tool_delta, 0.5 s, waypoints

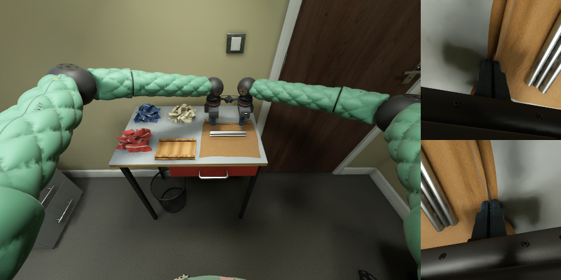R 163 605 702, -1 100 0, 0 0 100, 2. L 15 605 703, 0 100 1, 0 1 -100, 2. Base. Head 0 46. Camera 1418, 0 72 69, 100 0 0

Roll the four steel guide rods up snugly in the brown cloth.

R498488476492499500498 L499513475507499500498 B500500500
